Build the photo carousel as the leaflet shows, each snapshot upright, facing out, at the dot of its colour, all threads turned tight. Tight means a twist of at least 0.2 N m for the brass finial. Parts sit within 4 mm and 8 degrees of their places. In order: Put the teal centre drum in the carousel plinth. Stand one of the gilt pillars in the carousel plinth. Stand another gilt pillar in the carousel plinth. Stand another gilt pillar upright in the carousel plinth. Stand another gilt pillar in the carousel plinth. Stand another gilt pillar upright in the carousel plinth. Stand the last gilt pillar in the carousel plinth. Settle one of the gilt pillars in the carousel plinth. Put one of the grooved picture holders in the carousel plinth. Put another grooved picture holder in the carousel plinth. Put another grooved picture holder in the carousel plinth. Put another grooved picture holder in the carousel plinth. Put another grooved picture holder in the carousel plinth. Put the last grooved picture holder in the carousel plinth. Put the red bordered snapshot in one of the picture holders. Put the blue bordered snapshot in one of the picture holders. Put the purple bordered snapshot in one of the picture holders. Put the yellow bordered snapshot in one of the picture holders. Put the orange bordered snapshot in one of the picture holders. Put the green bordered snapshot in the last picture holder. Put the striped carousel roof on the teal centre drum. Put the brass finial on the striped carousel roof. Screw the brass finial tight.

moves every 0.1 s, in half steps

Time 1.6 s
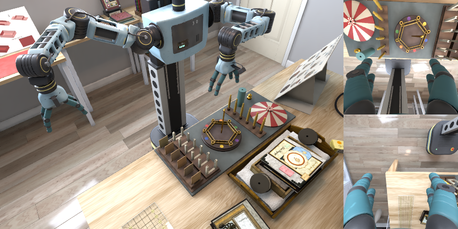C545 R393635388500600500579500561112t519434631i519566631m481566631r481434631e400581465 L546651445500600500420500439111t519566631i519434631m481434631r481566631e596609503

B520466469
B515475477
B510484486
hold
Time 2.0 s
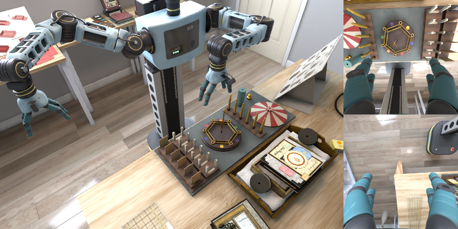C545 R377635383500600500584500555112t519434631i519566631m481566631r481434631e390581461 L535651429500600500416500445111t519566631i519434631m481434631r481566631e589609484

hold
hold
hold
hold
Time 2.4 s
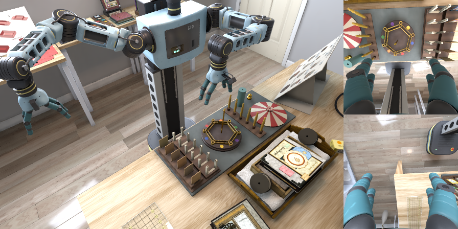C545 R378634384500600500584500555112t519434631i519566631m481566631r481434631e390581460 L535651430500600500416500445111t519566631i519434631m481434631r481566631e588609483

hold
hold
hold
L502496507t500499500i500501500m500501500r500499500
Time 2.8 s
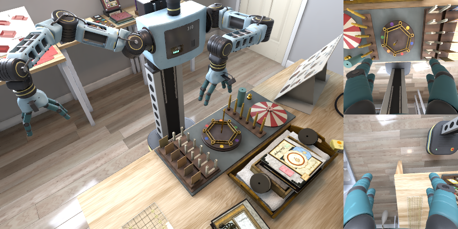C545 R378634384500600500584500555112t519434631i519566631m481566631r481434631e390581460 L535651429500600500416500445111t519566631i519434631m481434631r481566631e588609483

L508490510t500488500i500512500m500512500r500488500
L518484519
L534496537t500489500i500511500m500511500r500489500
L550516556t500489500i500511500m500511500r500489500
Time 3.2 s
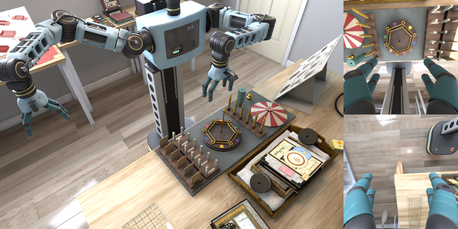C545 R378635384500600500584500555112t519434631i519566631m481566631r481434631e390581460 L537650431500600500416500445093t519554631i519445631m481445631r481555631e591608485

L568538573t500489500i500511500m500511500r500489500
L580550584t500489500i500511500m500511500r500489500
L586556590t500489500i500511500m500511500r500489500
L586558592t500489500i500511500m500511500r500489500
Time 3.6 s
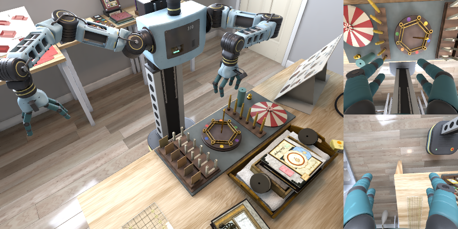C545 R378634384500600500584500555112t519434631i519566631m481566631r481434631e390581460 L552658446500600499416499445065t519540631i519458631m481458631r481542631e604613499

L586558592t500498500i500504500m500504500r500496500
L585560594t500487498i500521497m500521497r500479497
L585558594t500497499i500503499m500503499r500497499
L586558592t500484496i500522495m500522495r500478495
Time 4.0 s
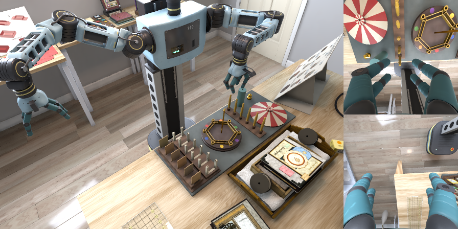C545 R378634384500600500584500555112t519434631i519566631m481566631r481434631e390581460 L566668461500600499416499445043t519530630i519471630m481471630r481530630e613618519

L583556589t500503501i500495501m500495501r500504501
L578552584i500495501m500495501r500505501
L560546565t500508502
L541538543
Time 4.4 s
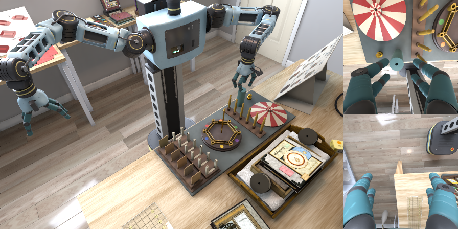C545 R378634384500600500584500555112t519434631i519566631m481566631r481434631e390581459 L578677474500600500416499445048t519533631i519468631m481468631r481532631e616620540

L519526523
hold
L503504505
hold
hold
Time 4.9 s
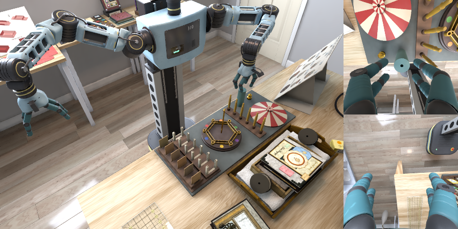C545 R378635384500600500584500555112t519434631i519566631m481566631r481434631e390581459 L580680476500600500416500445050t519533631i519467631m481467631r481533631e616620543

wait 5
L501498504
hold
hold
hold
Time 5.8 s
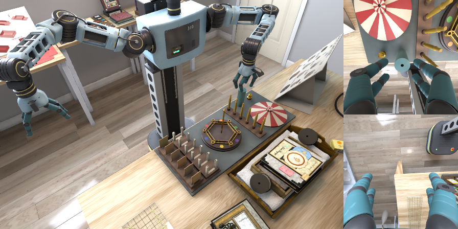C545 R378634384500600500584500555112t519434631i519566631m481566631r481434631e390581459 L580680476500600500416500445050t519533631i519467631m481467631r481533631e616620544

L496518501t500495500i500505500m500505500r500495500
L494536500
L493548502t500495500i500505500m500505500r500495500
L497546503t500495500i500505500m500505500r500495500
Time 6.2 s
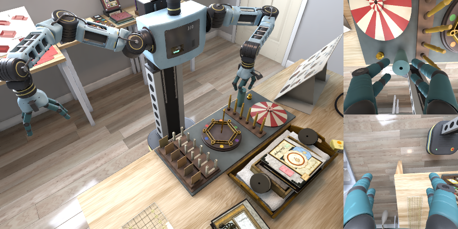C545 R378634384500600500584500555112t519434631i519566631m481566631r481434631e390581459 L579684476500600500416500445042t519529631i519471631m481471631r481529631e616622543

L499530504t500495500i500505500m500505500r500495500
L499516504t500495500i500505500m500505500r500495500
Lt500495500i500505500m500505500r500495500
Lt500495500i500505500m500505500r500495500
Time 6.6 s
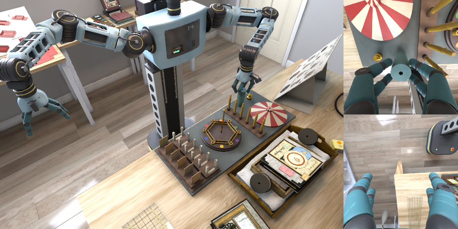C545 R378634384500600500584500555112t519434631i519566631m481566631r481434631e390581459 L579688476500600500416500445030t519523631i519476631m481476631r481524631e615623543

Lt500495500i500505500m500505500r500495500
Lt500495500i500505500m500505500r500495500
Lt500499500i500501500m500505500r500495500
Li500499500m500505500r500495500
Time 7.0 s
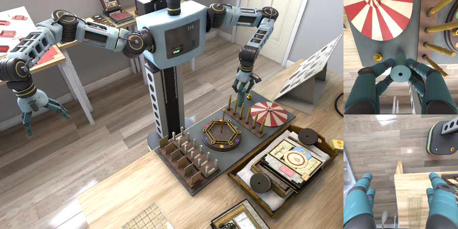C545 R378634384500600500584500555112t519434631i519566631m481566631r481434631e390581459 L579688476500600500416500445021t519518631i519480631m481481631r481519631e615623543

Lt500499500i500501500m500501500r500499500
Lt500492497i500511497m500508497r500492497
Lt500487495i500519493m500515494r500486494
Lt500488495m500516493r500484493
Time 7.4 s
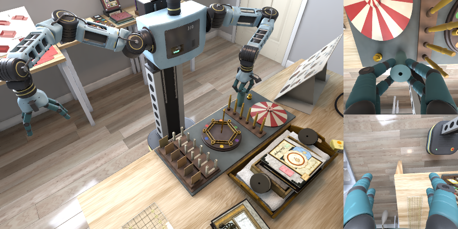C545 R378634384500600500584500555112t519434631i519566631m481566631r481434631e390581459 L579688476500600500416500445016t519516630i519483631m481484631r481515630e615623543

hold
L501498502
L501494502r500487495
L501488502m500514494
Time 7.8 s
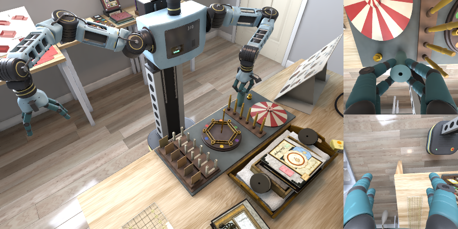C545 R378634384500600500584500555112t519434631i519566631m481566631r481434631e390581459 L579688476500600500416500445015t519515630i519484630m481485630r481514630e615623543

L500484502
L500482502t499489496i500516493m500515493r500486494
Li500517493m500516493r500485494
L501492502
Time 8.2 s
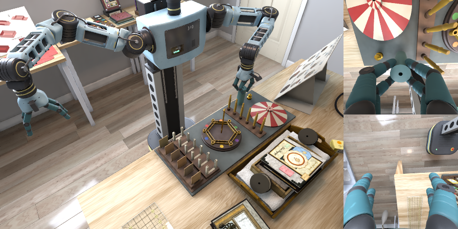C545 R378634384500600500584500555112t519434631i519566631m481566631r481434631e390581459 L579686476500600500416500445015t519515630i519484630m481485630r481514630e616623543

Lt499488496i500518493r500484493
Li500518492m500517492
Lt499486495i500520491m500519491r500482492
Lt499486494i500521490m500520490r500481491
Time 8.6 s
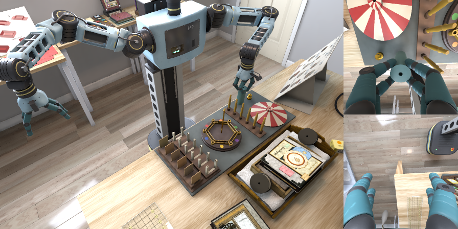C545 R378634384500600500584500555112t519434631i519566631m481566631r481434631e390581459 L579685476500600500416500445015t519515630i519484630m481485630r481514630e616622543

L500488502
L496466499
L495434495e503472488
L492402490e504464483
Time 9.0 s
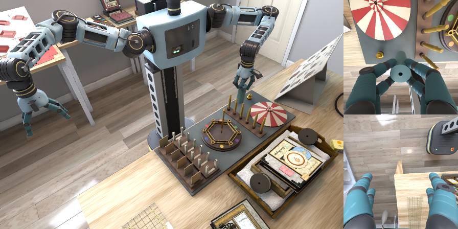C545 R378634384500600500584500555112t519434631i519566631m481566631r481434631e390581459 L579680475500600500416500445014t519515630i519484630m481485630r481514630e616621542

L487386480
L478384465
L467398444
L452418422
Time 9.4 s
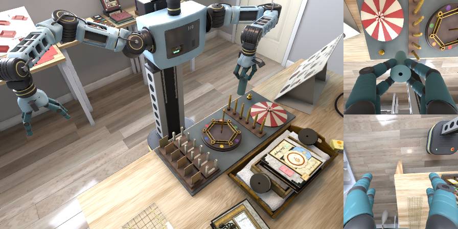C545 R378634384500600500584500555112t519434631i519566631m481566631r481434631e390581459 L576662470500600500416500445014t519514630i519484630m481486630r481514630e616615534

L440434404
L432442394
L431444392
L429444391
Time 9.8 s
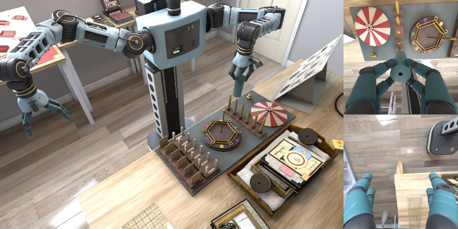C545 R378635384500600500584500555112t519434631i519566631m481566631r481434631e390581459 L565651452500600501416501445014t519514630i519484630m481486630r481514630e611611512

L429446391e432460388
L429446391e422440400
L433448396e415438410
L441452407
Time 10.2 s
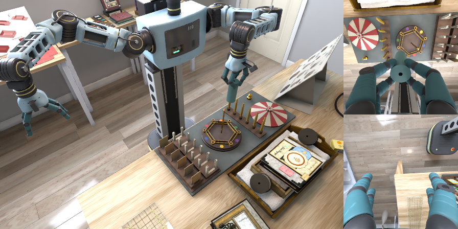C545 R378634384500600500584500555112t519434631i519566631m481566631r481434631e390581460 L553642434500600502416501445014t519514630i519484630m481486630r481514630e598602493

L453470426
L468494447
L481510468
hold
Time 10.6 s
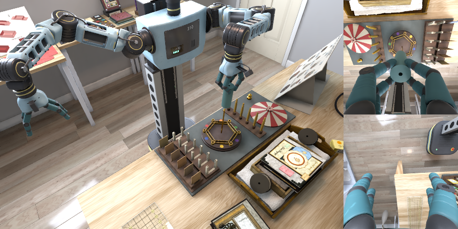C545 R378635384500600500584500555112t519434631i519566631m481566631r481434631e390581460 L546639423500600501416501445014t519514630i519484630m481486630r481514630e588599485

hold
hold
hold
hold
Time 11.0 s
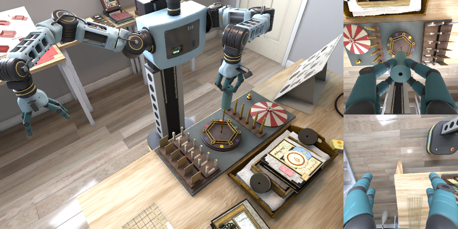C545 R378634384500600500584500555112t519434631i519566631m481566631r481434631e390581460 L546640422500600500416500445014t519514630i519484630m481486630r481514630e588599485

hold
hold
L499508506
L494516507
L495518505
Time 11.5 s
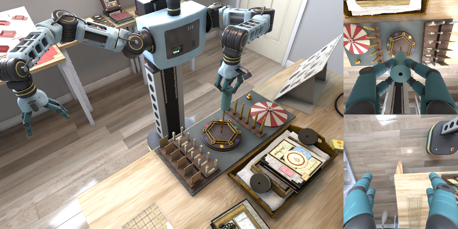C545 R378634384500600500584500555112t519434631i519566631m481566631r481434631e390581460 L545642422500600500416500445014t519514630i519484630m481486630r481514630e588600485

hold
L500506502
L501504504
L501506504i501521490m501519491r501481491
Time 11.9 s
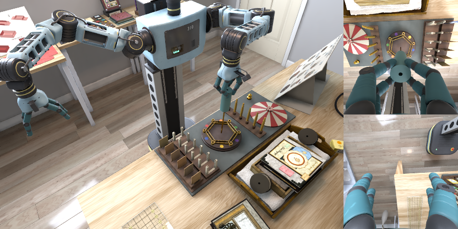C545 R378635384500600500584500555112t519434631i519566631m481566631r481434631e390581460 L545643422500600500416500445014t519514630i519484630m481486630r481514630e588601484

L501508504
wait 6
L501498504
hold
hold
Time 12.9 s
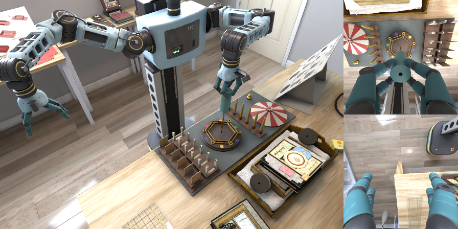C545 R378634384500600500584500555112t519434631i519566631m481566631r481434631e390581460 L545644422500600500416500445014t519514630i519484630m481486630r481514630e588601485

Li501521490m501519491r501481491
Li501521490m501519491r501481491
Li501521490m501519491r501481491
Li501521490m501519491r501481491
L501504502t499487495i501521490m501519491r501481491
L501514504i501522490m501519491r501481491
L501530504i501522490m501519491r501481491
L501546504i501522490m501519491r501481491
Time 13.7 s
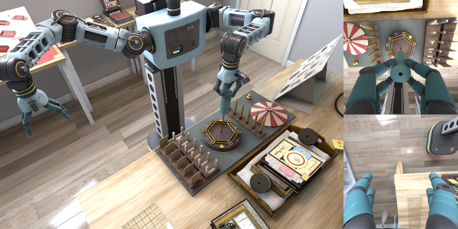C545 R378634384500600500584500555112t519434631i519566631m481566631r481434631e390581460 L545646422500600500416500445014t519514630i519484630m481486630r481514630e589602485

L501562502i501521490m501519491r501481491
L501574502i501521490m501519491r501481491
L500582502i501521490m501519491r501481491
L499586504i501522490m501519491r501481491
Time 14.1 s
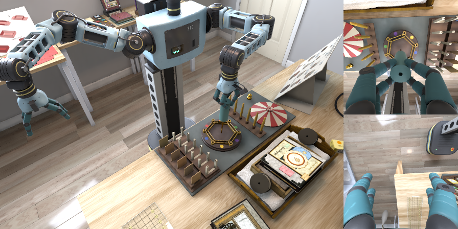C545 R378634384500600500584500555112t519434631i519566631m481566631r481434631e390581460 L545660422500600500416500445014t519514630i519484630m481486630r481514630e590608485

L499584504i502522490m502519491r502481491
L501584504i502522490m502519491r502481491
L501582504i502522490m502519491r502481491
L501580504i502522490m502519491r502481491
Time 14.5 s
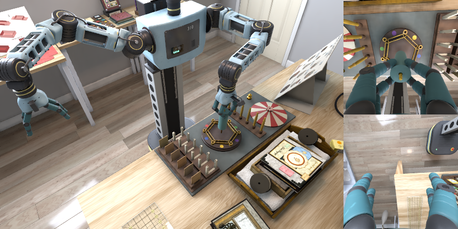C545 R378634384500600500584500555112t519434631i519566631m481566631r481434631e390581460 L545675422500600501416500445014t519514630i519484630m481486630r481514630e590615484

L501568504i502522490m502519491r502481491
L499550504i502521490m502519491r502481491
L501530502i502522490m502519491r502481491
L501514502i502522490m502519491r502481491
